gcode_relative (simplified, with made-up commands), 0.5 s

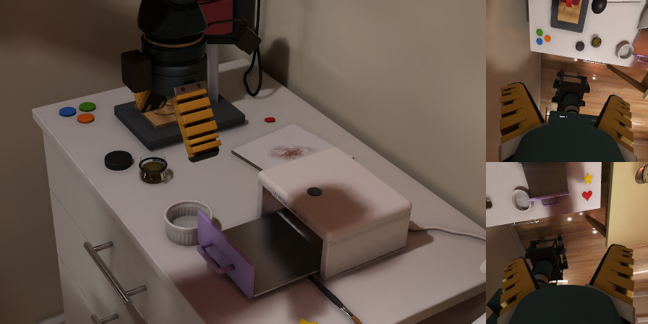R 531 -320 285, 0 0 -100, 0 -100 0, 87. L 569 131 372, 0 0 -100, 0 -100 0, 87. Camera 167 -1030 751, 46 71 -53, 85 -52 3

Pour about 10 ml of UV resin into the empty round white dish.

T1 G91 G1 X7.0 Y22.4 Z-12.0 A-0.7 B-3.4 C-1.8 S68.0
